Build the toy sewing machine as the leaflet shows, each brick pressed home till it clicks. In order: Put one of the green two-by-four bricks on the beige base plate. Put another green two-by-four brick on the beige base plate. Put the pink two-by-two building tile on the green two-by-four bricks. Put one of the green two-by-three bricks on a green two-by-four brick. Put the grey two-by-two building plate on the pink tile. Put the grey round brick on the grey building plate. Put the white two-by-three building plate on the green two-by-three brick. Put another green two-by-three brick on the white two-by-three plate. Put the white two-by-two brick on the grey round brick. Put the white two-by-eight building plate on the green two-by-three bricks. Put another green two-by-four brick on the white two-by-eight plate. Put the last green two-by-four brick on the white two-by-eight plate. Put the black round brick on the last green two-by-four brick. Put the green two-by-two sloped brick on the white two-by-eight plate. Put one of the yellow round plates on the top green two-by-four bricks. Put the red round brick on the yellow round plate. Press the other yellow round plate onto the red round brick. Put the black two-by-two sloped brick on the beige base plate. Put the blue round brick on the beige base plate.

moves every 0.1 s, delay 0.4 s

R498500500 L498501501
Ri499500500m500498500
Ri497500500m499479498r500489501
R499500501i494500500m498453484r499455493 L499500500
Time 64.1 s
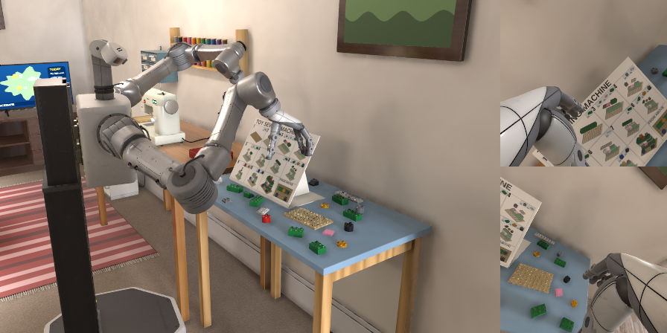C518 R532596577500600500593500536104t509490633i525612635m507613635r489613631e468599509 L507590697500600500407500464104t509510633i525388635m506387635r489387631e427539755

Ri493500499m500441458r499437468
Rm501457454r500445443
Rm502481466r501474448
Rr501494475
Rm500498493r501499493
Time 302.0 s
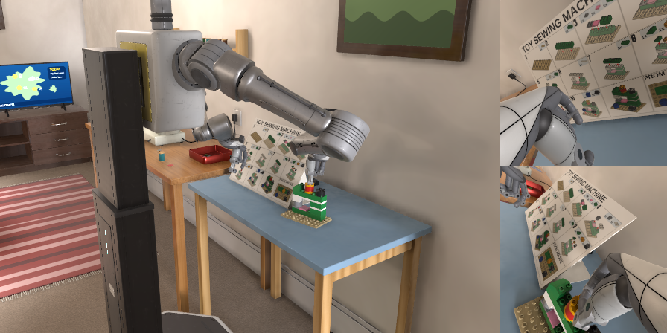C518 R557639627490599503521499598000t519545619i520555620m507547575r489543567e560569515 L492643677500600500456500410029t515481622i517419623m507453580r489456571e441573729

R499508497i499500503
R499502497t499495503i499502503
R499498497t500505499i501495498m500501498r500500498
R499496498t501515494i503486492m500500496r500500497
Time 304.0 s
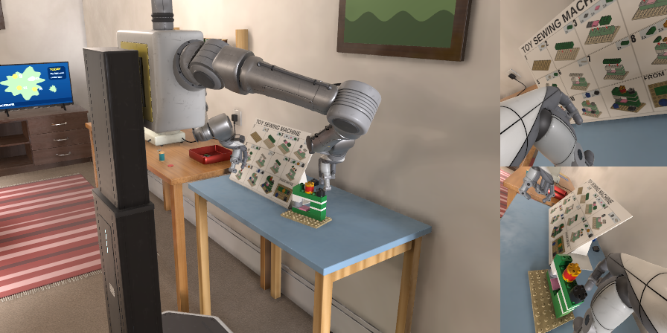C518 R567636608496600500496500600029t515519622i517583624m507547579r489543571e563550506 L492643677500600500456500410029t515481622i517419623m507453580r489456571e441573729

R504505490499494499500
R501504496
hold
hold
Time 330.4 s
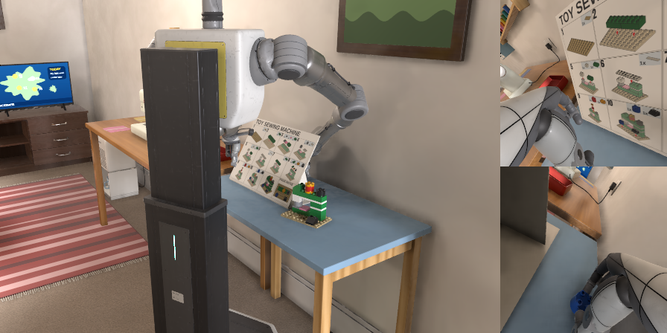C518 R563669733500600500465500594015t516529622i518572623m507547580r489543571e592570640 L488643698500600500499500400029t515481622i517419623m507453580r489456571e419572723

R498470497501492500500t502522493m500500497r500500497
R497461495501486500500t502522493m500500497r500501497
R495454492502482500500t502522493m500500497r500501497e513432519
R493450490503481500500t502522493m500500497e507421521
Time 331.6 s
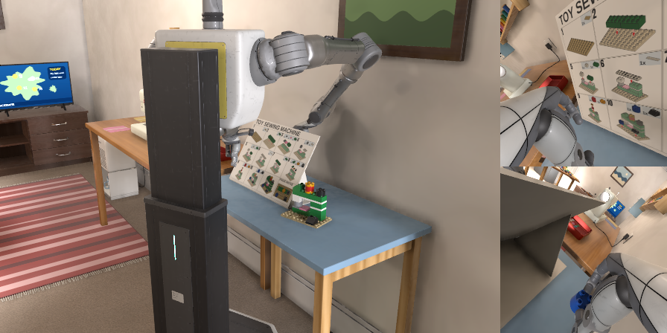C518 R558632728501600509428494569013t516530621i518571623m507548568r489545561e599524647 L488643698500600500499500400029t515481622i517419623m507453580r489456571e419573723

R487453474504480496500t501522493e485449490
R489455471504480496500t501522493e494457482
R490458466503480496500t501522492e499463478
R490462462502480496500t501522492e501467475
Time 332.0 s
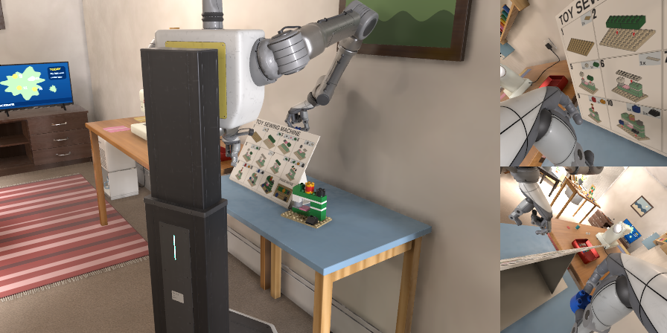C518 R554611721501599516412494547014t516530622i518571623m507548567r488547560e594498647 L488643698500600500499500400029t515481622i517419623m507453580r489456571e419573723

R490466459502480495500t501522493e503471474
R491471456501480495500t501522493e504475473
R492475454501480495500t501522493e505479473
R493480452500480494500t501522493e506483473
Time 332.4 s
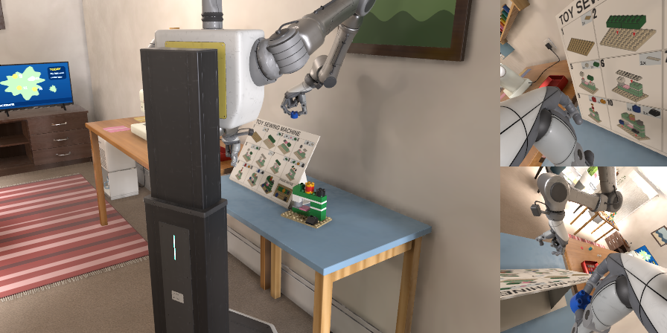C518 R549592710502597523402497521014t516530622i518571623m507548567r488547560e593481640 L488643698500600500499500400029t515481622i517419623m507453580r489456571e419573723

R494484451500480494500t501522493e508487474
R495488450499480494500t501522493e509491475
R495490450499479495500t501522492e509495476
R495493451498479495500t501522492e510498478
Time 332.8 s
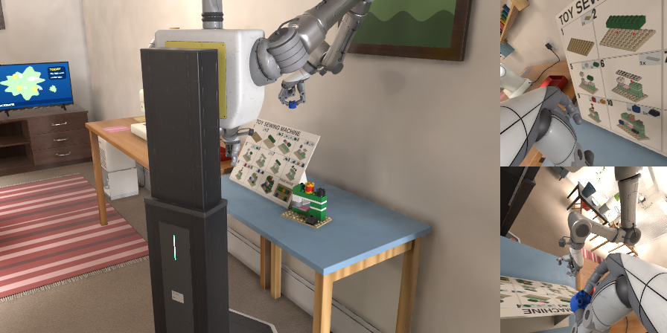C518 R545579694502596527400504494014t516530622i518571623m507548567r488547560e596471628 L488643698500600500499500400029t515481622i517419623m507453580r489456571e419573723

R495494451498480494500t501522493e511502480
R496496452497480494500t501522493e512504482
R496499453497480494500t501522493e511507485
R496503454497480494500t501522493e510509490
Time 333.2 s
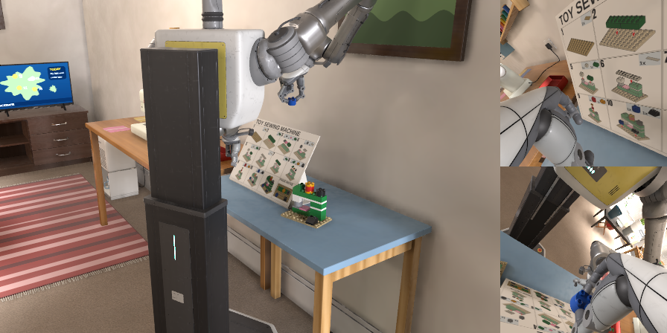C518 R543573674503596529407513467014t516530622i518571623m507548567r488547560e600467616 L488643698500600500499500400029t515481622i517419623m507453580r489456571e419572723

R496508455496480494500t501522493e510512497
R496514457496480495500t501522493e510516504
R497522461496480495500t501522493e509523513
R497528466496480495500t501522492e502521524
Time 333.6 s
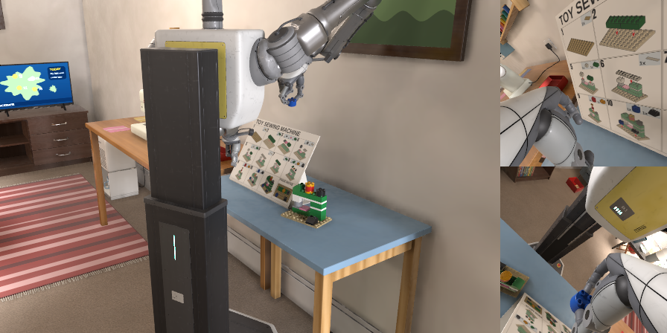C518 R541571655502596528421519442014t516530622i518571623m507548567r488547560e605469608 L488643698500600500499500400029t515481622i517419623m507453580r489456571e419572723

R497534473495480495500t501522492
R497537480495480496500t501522493
R497540486495480496500t501522493
R498541490496481497500t501522493
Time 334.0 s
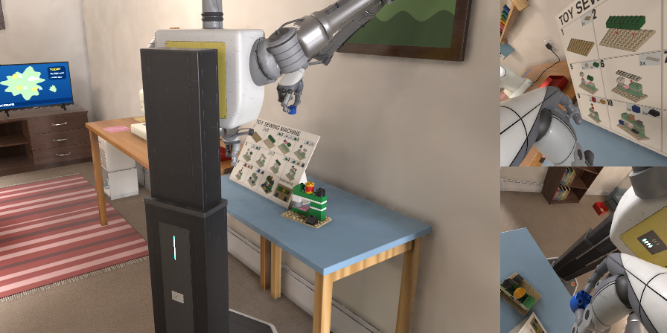C518 R540576638502597525441521422014t516530622i518571623m507548567r488547560e609475609 L488643698500600500499500400029t515481622i517419623m507453580r489456571e419572723

R499542493496481497500t501522493
R500542496496480497500t501522493
R499541498496480497500t501522493e473529543
R499541499496480497500t501522493
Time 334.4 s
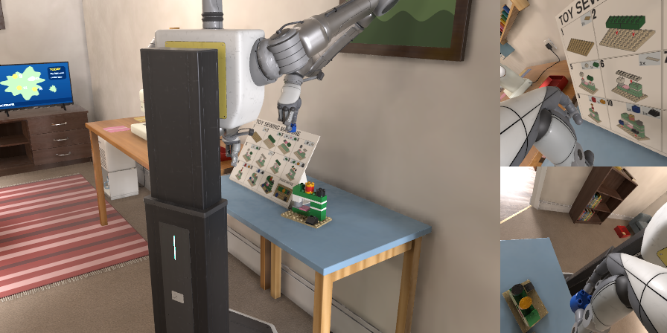C518 R539591629501598519467519408014t516530622i518571623m507548567r488547560e605484627 L488643698500600500499500400029t515481622i517419623m507453580r489456571e419572723

R499541500496481497500t501522492
R499542500497481498500t501522492
R500542499497480498500t501522493
R500542499496480499500t501522493
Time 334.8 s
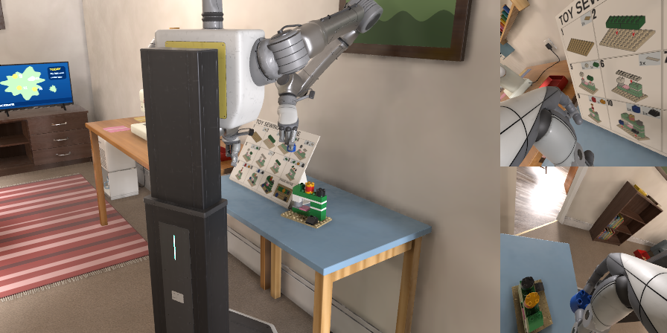C518 R539608627500599514495514401014t516530622i518571623m507548567r488547560e595497646 L488643698500600500499500400029t515481622i517419623m507453580r489456571e419572723

R500542499496480499500t501522493e483543514
R500542499497480499500t501522493e484544510
R500543499498480499500t501522493e485542508
R500542499498481499500t501522493e487544503
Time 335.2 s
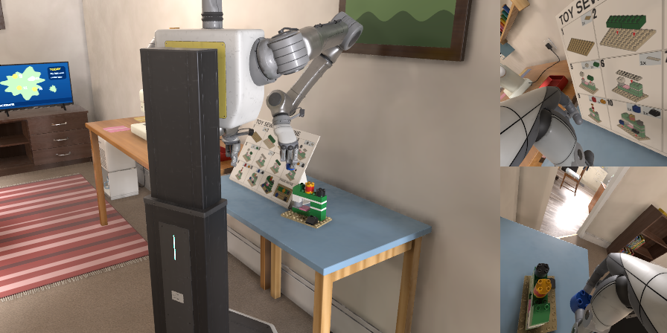C518 R539625628500600508522508403014t516530621i518571623m507548567r488547560e584512659 L488643698500600500499500400029t515481622i517419623m507453580r489456571e419572723

R500540499498482499500t501522493e491542499
R500538499499483499500t501522492e495543494
R500532499499485500500t501522492e500535492
R500527499500489500500t501522493e503530490
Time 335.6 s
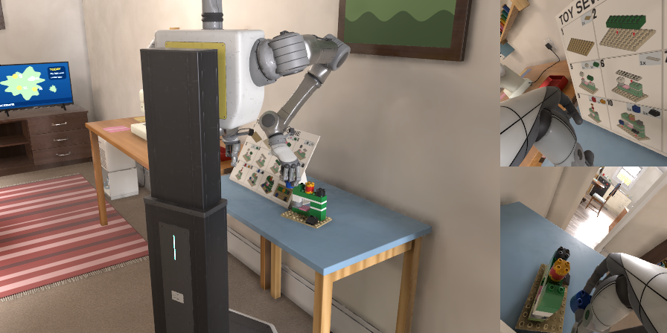C518 R539642628499600503549503413014t516530622i518571623m507548567r488547560e576531664 L488643698500600500499500400029t515481622i517419623m507453580r489456571e419573723

R501520499501493500500t501522493e504521491
R501515499t501522493e505515492
R500508499t501522493e504507495
Rt501522493
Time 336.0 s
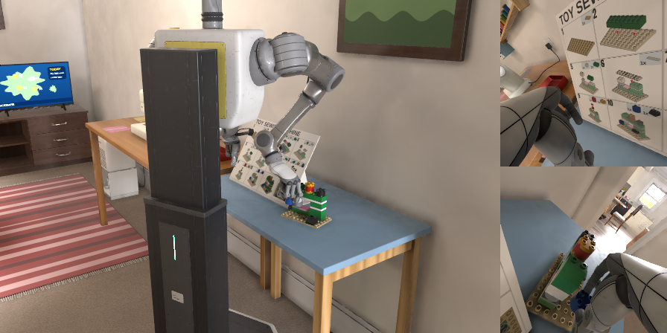C518 R539657627500600499568500427014t516530621i518571623m507548567r488547560e573550662 L488643698500600500499500400029t515481622i517419623m507453580r489456571e419573723

R500501499500500500500t501522493
Rt501522493
Rt501522493
Rt501522492
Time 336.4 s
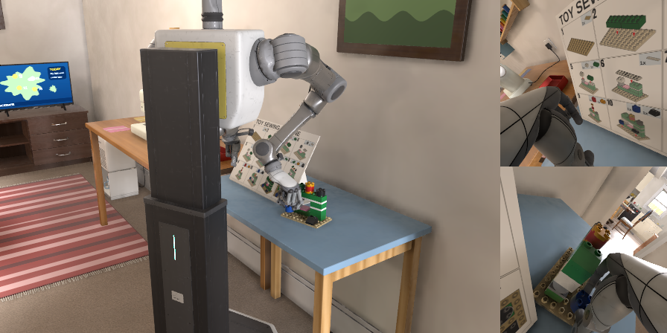C518 R539664628500600500573500432014t516530622i518571623m507548567r488547560e575557659 L488643698500600500499500400029t515481622i517419623m507453580r489456571e419573723

Rt501522492
Rt501522493
R501501499t501522493
Rt501522493
Rt501522493
Rt501522493
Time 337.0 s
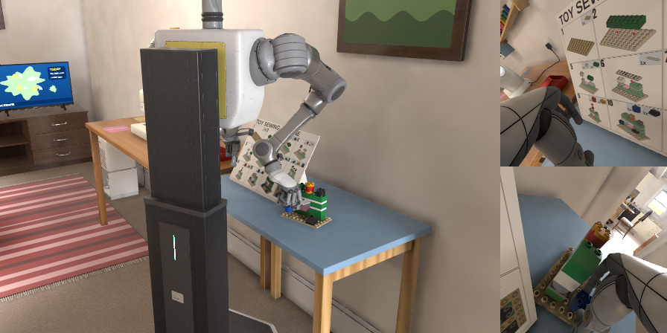C518 R539664627500600500573500432014t516530621i518571623m507548567r488547560e575557659 L488643698500600500499500400029t515481622i517419623m507453580r489456571e419572723

Rt501522493
R500502498t501522493
R501504495500499500500t501522493
R501505494t501522492
R500505495t501522492
R500504497t501522493
Rt501522493
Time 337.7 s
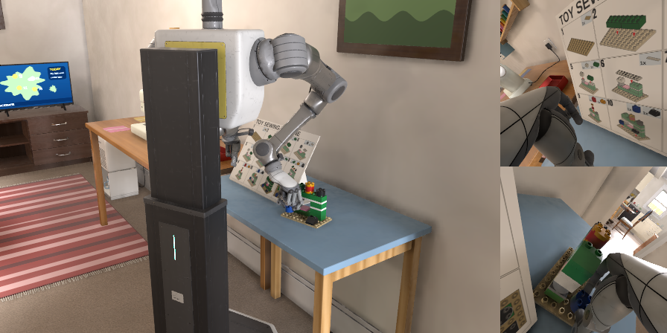C518 R539664627500600500573500432014t516530622i518571623m507548567r488547560e575557659 L488643698500600500499500400029t515481622i517419623m507453580r489456571e419572723

Rt501522493
Rt501522493
Rt501522493
Rt501522493
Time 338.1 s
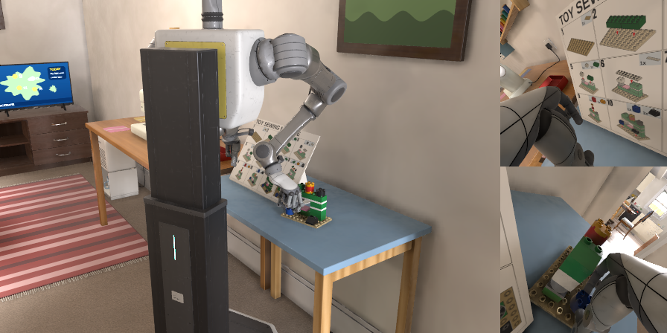C518 R539665626500600500574500432014t516530621i518571623m507548567r488547560e575559658 L488643698500600500499500400029t515481622i517419623m507453580r489456571e419572723

R501502497500499500500t501522493
Rt501522493
Rt501522493
R500502499t501522492
R500503499t501522492
R500505499t501522493
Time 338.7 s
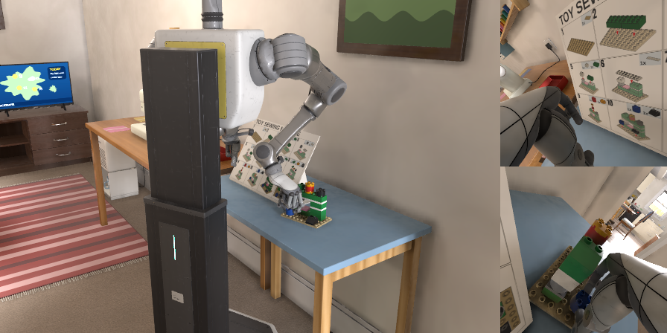C518 R539666625500600499574500433014t516530622i518571623m507548567r488547560e574559658 L488643698500600500499500400029t515481622i517419623m507453580r489456571e419572723

R500506499t500522493
R500507499t500522493
R500508499t500522493e504506495
R500509499t500522493e505509493
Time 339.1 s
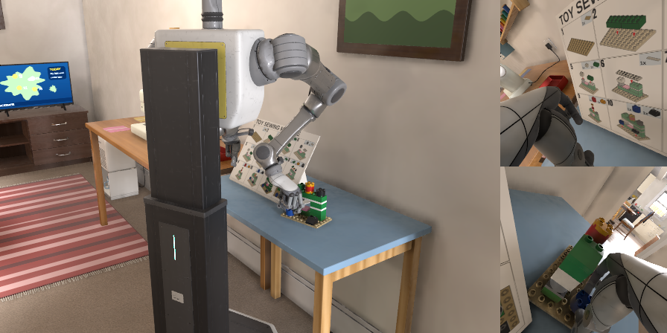C518 R539666625500600499574500433014t516530621i518571623m507548567r488547560e574560658 L488643698500600500499500400029t515481622i517419623m507453580r489456571e419572723

R500510499t500522493e507509492
R500510499t500522494e506508493
Rt502522494
Rt502522494
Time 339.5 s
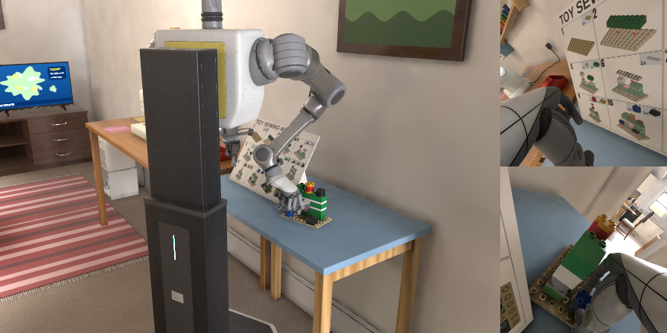C518 R539668625500600499574499433013t516530621i518571622m507548567r488547560e575561657 L487643698500600500499500400029t515481622i517419623m507453580r489456571e419572723

Rt502522494
Rt502522494
R500508499t501511498i502489497
R500505499t500500501i500499500
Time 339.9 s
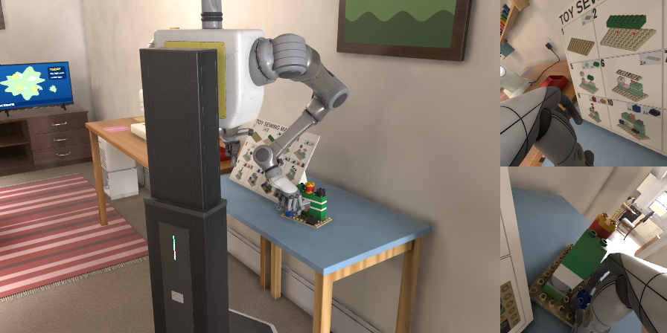C518 R539668625500600499574500433014t516530620i518571621m507548567r488547560e577563655 L487643698500600500499500400029t515481622i517419623m507453580r489456571e419572723

R500503499t500499500i500500501
R500501499
R500495499t500500499i500500499
R500489499t500499500i500500499
R499484499t499496500i499504499m500500501
R497484498t499492501i499509501m500499506r500498505
R491482496m500498508r500499505
